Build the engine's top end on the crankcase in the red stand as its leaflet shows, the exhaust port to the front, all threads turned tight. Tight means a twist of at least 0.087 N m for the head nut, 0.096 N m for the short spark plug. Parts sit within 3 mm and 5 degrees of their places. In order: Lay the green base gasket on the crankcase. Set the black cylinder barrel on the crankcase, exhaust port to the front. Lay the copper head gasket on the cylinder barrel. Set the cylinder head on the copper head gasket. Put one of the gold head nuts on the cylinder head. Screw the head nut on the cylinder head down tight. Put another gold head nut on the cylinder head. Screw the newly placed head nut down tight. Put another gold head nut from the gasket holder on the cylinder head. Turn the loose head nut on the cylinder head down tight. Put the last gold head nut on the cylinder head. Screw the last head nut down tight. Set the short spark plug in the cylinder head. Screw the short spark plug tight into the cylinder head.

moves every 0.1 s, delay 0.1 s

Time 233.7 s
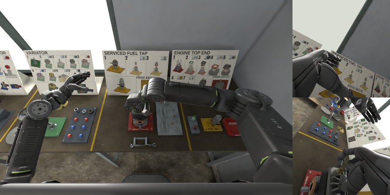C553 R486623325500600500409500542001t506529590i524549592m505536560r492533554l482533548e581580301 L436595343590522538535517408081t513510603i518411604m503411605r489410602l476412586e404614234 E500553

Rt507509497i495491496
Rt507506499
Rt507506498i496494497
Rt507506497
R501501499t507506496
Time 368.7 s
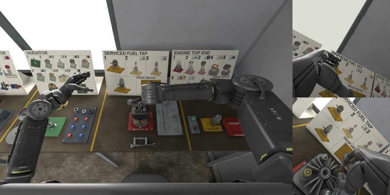C553 R498624337500600500488500599005t512527591i515552592m506537553r492535547l482534544e577570306 L436595343590522538535517408081t513510603i518411604m503411605r489410602l476412586e404614234 E500553

Rm500500505r500499504l501499504
Rt501499500i499501500m499500505
Rl500500503
Rm500500503r500500502
hold
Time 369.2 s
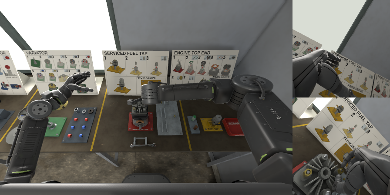C553 R498624337500600500487500599012t514522591i514557591m505536561r492534553l482533549e577570306 L436595343590522538535517408081t513510603i518411604m503411605r489410602l476412586e404614234 E500553

Rr500500502l500500501
Rr500500502
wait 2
R501499499500492500500e504489501
R501499499500484500500e509482501
R501499499500477500500
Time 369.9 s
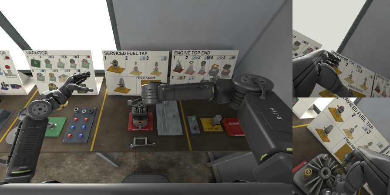C553 R498624337500600500484500599012t514522591i514557591m505537562r492534555l482533550e577570306 L436595343590522538535517408081t513510603i518411604m503411605r489410602l476412586e404614234 E500553

R501499499500474500500
R501499499500473500500
R501499500500473501500
R501499500500473501500
R501499500500473501500
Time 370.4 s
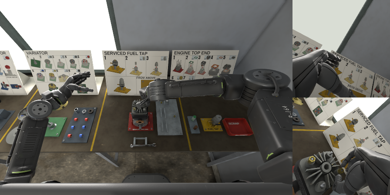C553 R498624337500600500449500586012t514522591i514557591m506537562r492534555l482533550e583564305 L436595343590522538535517408081t513510603i518411604m503411605r489410602l476412586e404614234 E500553

R501499499500473501500
R501499499500473501500
R501499500501474501500
R500499499501474501500
R500499500501474500500
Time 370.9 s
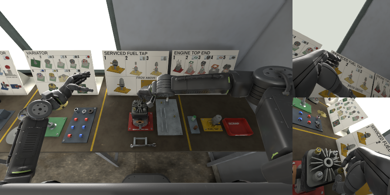C553 R498624337500600500424500565012t514522591i514557591m506537562r492534555l482533550e586561304 L436595343590522538535517408081t513510603i518411604m503411605r489410602l476412586e404614234 E500553

R501499500500473500500
R501499500500473500500
R500499499500473501500
R500499499500473501500
R500499499500474501500
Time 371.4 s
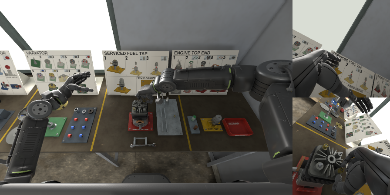C553 R498624337500600500405500532012t514522591i514557591m506537562r492534555l482533550e586557305 L436595343590522538535517408081t513510603i518411604m503411605r489410602l476412586e404614234 E500553

R500499499500481501500
R500499499
hold
R501499499501498500500t501503500i501497500
Rt501505500i501495500
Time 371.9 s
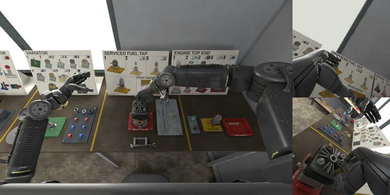C553 R498624337499600500401499516011t514523591i514556591m506537562r492534555l482533550e585558305 L436595343590522538535517408081t513510603i518411604m503411605r489410602l476412586e404614233 E500553

hold
Ri500495500
Ri500495500
Rt500501500i501495500
Rt500502500i500500499
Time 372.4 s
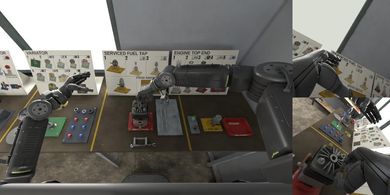C553 R498624337500600500401500515003t515527591i515549592m506537562r492534555l482533550e585558305 L436595343590522538535517408081t513510603i518411604m503411605r489410602l476412586e404614234 E500553

Rt500503500i500501500
Rt500504500
Rt500504499
R500499499t500504498i500495498
Rt502512492i503486492m500500498r500500498l500500498
Rt503520486i505480485m500500497
Rt503522483i505479483r500500497l501500498
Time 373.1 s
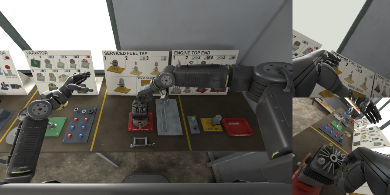C553 R498624337500600500401500515000t515530591i515549592m506537561r492534554l482533549e585558305 L436595343590522538535517408081t513510603i518411604m503411605r489410602l476412586e404614233 E500553

Rt503523483i505478483m500500497l501501498
Rr500500498
Rm500500497r500500498l500500498
Ri505478482r500500498l500500498
R501499498500501500500
R501499498500506500500m500500498r499500498l500500498
R501499499500511500500
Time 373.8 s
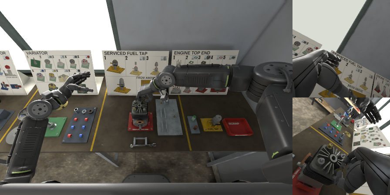C553 R498624337500600500401500515000t515531591i515549592m506537556r492534550l482534545e585558305 L436595343590522538535517408081t513510603i518411604m503411605r489410602l476412586e404614233 E500553

R501499499500516500500
R501499499500518500500m500501498r500501499l500501499
R501500499500519500500e499492501
R501500499500520500500
R501500499500520500500t505521485i505479484r500501499l500501499
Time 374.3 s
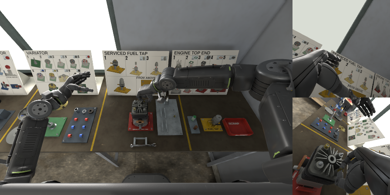C553 R498624337500600500406500533000t513531591i516549592m506538553r492534548l482534543e586556305 L436595343590522538535517408081t513510603i518411604m503411605r489410602l476412586e404614234 E500553

R501500499499520500500t506523483i505478482
R502500499499520500500r500501499
R502500499500519500500r500501499
R501500499500515500500
hold
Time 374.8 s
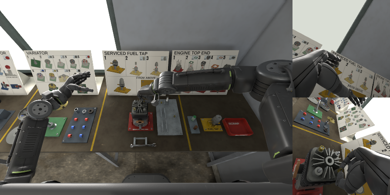C553 R498624337500600500417500556000t512531591i516549592m506538553r492536547l482535542e586557304 L436595343590522538535517408081t513510603i518411604m503411605r489410602l476412586e404614234 E500553

hold
hold
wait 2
Rt506518487i504482487
Rt502507497i501493497
Rt500499500i500501500
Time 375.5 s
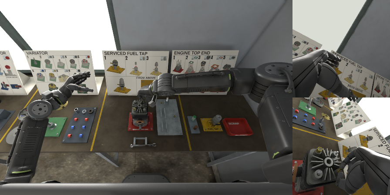C553 R498624337500600500422500563000t512530591i515549592m506538553r492536547l482535542e586558304 L436595343590522538535517408081t513510603i518411604m503411605r489410602l476412586e404614234 E500553

Rt500499500
Rt501498500i500503500
R501499499t501497500i500503500
Rt501494500i499505500m500500501r500499501l500499501
Rt501493500i499505499m500499505r500499504l500499504
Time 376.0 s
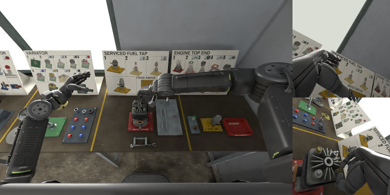C553 R498624337500600500422500563005t512528591i515552592m506538553r492536547l482535542e586558304 L436595343590522538535517408081t513510603i518411604m503411605r489410602l476412586e404614234 E500553

Rt501496499m500500505r500498506l500498505
Rt502498500m500500505l500499502
Rm500500505r500500502l501499503
Rt501500500r500500502l501500503
hold
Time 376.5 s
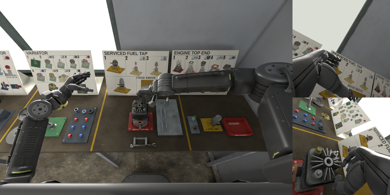C553 R498624337500600500422500563012t514522591i514557591m506537561r492534553l482533548e586558304 L436595343590522538535517408081t513510603i518411604m503411605r489410602l476412586e404614234 E500553

Rr500500502
Rl500500501
Rr500500501
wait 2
R501493499
R501486499
R501481499
R501481499
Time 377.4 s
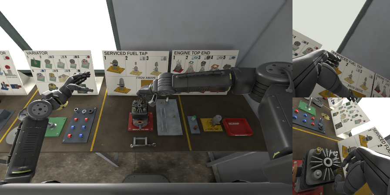C553 R498622337500600500422500563012t514522591i514557591m506537562r492534555l482533550e587557304 L436595343590522538535517408081t513510603i518411604m503411605r489410602l476412586e404614234 E500553

R501486499
R501491499
hold
hold
hold
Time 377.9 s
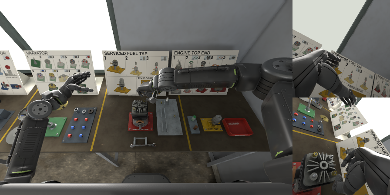C553 R498618337500600500422500563012t514522591i514557591m506537562r492534555l482533550e587555304 L436595343590522538535517408081t513510603i518411604m503411605r489410602l476412586e404614234 E500553

hold
R511494499e509492496
R524491500
R542491502
R556496503500501500500
R563506503500501500500
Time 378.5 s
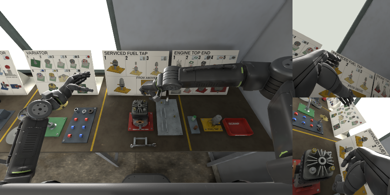C553 R506616338500600500422500563012t514522591i514557591m506537562r492534555l482533550e595552300 L436595343590522538535517408081t513510603i518411604m503411605r489410602l476412586e404614234 E500553

R565517503e540501469
R561529503500501500500
R556539503
R551546503500502499500
R548550502
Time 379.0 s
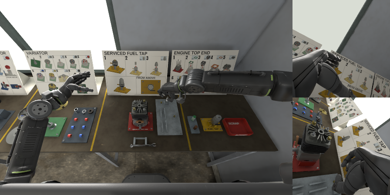C553 R526623339499600500423500564012t514522591i514557591m506537562r492534555l482533550e606554291 L436595343590522538535517408081t513510603i518411604m503411605r489410602l476412586e404614234 E500553

R546553502
R542555502501502500500
R534559501e499522497
R523561500
R513557499
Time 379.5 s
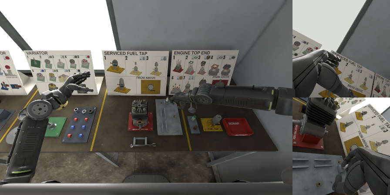C553 R544646341500600500424500565012t514522591i514557591m506537562r492534555l482533550e610563286 L436595343590522538535517408081t513510603i518411604m503411605r489410602l476412586e404614234 E500553

R506548499
R502532499
hold
hold
hold
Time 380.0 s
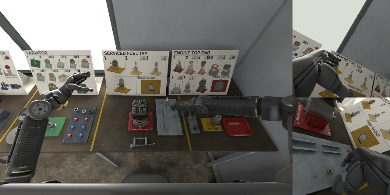C553 R546660341500600500425500566012t514522591i514557591m506537562r492534555l482533550e607569287 L436595343590522538535517408081t513510603i518411604m503411605r489410602l476412586e404614234 E500553

hold
R500500499
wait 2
R497504495500505500500
R494508493500509500500
R494512492500511500500
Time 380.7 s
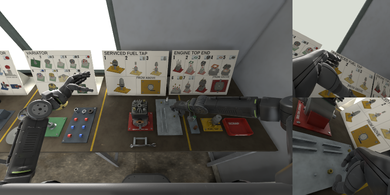C553 R546661341500600500425500566012t514522591i514557591m506537562r492534555l482533550e607570287 L436595343590522538535517408081t513510603i518411604m503411605r489410602l476412586e404614234 E500553

R495513494500509500500
R498514496
R499514497
R499511498
hold
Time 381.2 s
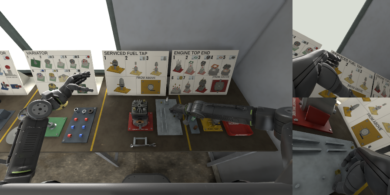C553 R545666339500600500432500574012t514522591i514557591m506537562r492534555l482533550e607579283 L436595343590522538535517408081t513510603i518411604m503411605r489410602l476412586e404614234 E500553

hold
Rt500503500i500498500
Rt500505500i500495500
hold
Ri500495500
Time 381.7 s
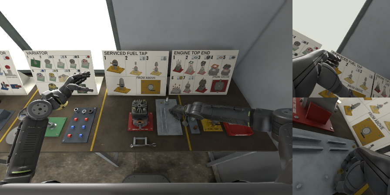C553 R544668339500600500432500574009t514525591i515555591m506537562r492534555l482533550e606580283 L436595343590522538535517408081t513510603i518411604m503411605r489410602l476412586e404614234 E500553

Ri500495500
Rt500501500i500495500
Rt500502500i500495500
Rt500501500i500497500
Rt501501499i501498499
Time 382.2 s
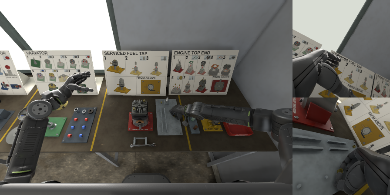C553 R544668339500600500432500574002t514528591i515548592m506537562r492534555l482533550e606580283 L436595343590522538535517408081t513510603i518411604m503411605r489410602l476412586e404614234 E500553

Rt501504497i501496497m500500498r500500498l500500498
Rt501506496i501494496m500500497
Ri501495497r500500498
Rt500507498i501494497m500500497r500500498l501500498
Rr500500498
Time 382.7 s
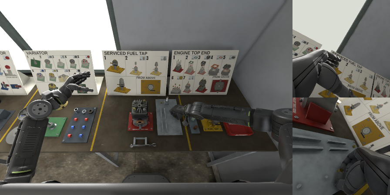C553 R544668339500600500432500574001t515528590i516547591m506537559r492534553l482533548e606580283 L436595343590522538535517408081t513510603i518411604m503411605r489410602l476412586e404614234 E500553

Rm500500497r500500498l501500498
Rt501506497r500500498l500500498
hold
Ri501493496m500500498r500500498l500500498
hold
